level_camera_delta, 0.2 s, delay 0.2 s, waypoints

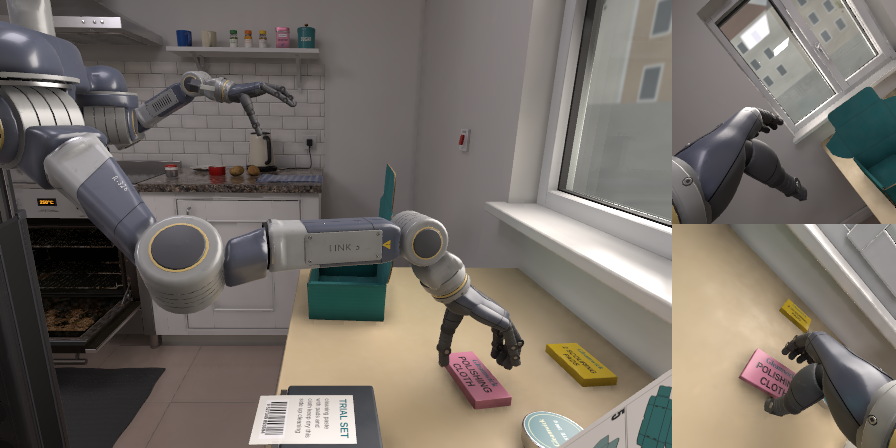R 221 367 562, 0 100 0, 99 0 17, 76, tips 15 1 125, 21 92 125, 4 92 126, -13 92 121, -27 94 107. L -164 7 1101, 64 77 -10, -76 64 12, 96, tips 15 12 123, 21 -106 124, 4 -107 125, -13 -107 121, -28 -101 104. Base. Camera 1231, 0 26 97, 100 -1 0

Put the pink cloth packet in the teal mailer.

R500526498500499500488t500504500i500492500m500493500r500492500l500490502 L500500500500500501500t500500500i500500500m500500500l499497498 B500500500
